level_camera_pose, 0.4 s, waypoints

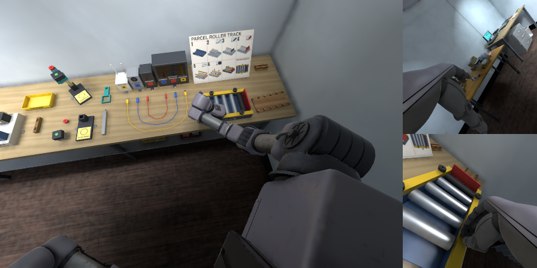R 99 846 469, 1 100 0, 99 -1 13, 23, tips 10 25 124, 22 63 125, 5 63 126, -12 43 56, -28 40 51. L -487 627 -348, 4 89 -45, 36 41 84, 96, tips 15 12 123, 26 -105 124, 5 -106 125, -16 -106 122, -40 -102 103. Base. Head -60 68. Camera 924, 0 93 37, 100 0 0
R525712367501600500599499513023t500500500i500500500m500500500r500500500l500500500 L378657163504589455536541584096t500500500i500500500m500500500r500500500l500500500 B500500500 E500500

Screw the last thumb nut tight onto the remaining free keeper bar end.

R525712367501600500599499512028t501497500i500504500m500504500
